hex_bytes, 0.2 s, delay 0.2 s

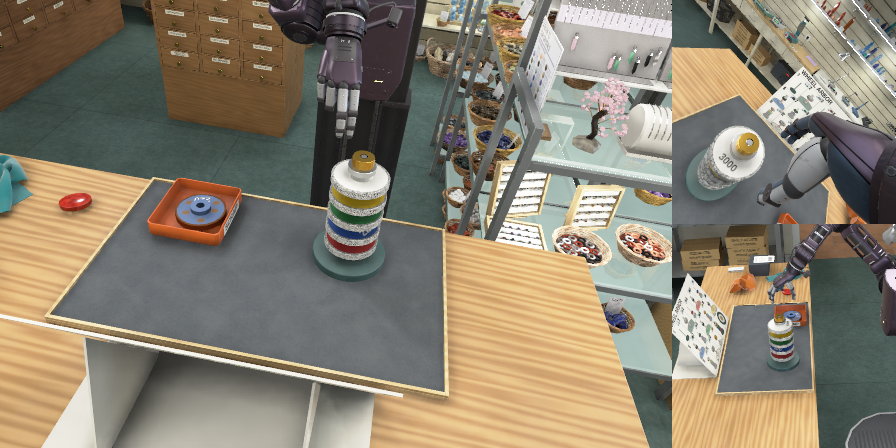R 50 370 676, 1 100 0, -1 0 -100, 70, tips 12 -2 104, 20 81 105, 5 80 105, -8 34 55, -18 32 50. Base. Camera 661, 6 66 75, 100 -10 0

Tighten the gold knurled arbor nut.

7037897BF7EC7EA86E210800800800800800800800800800800800800800800800800800800
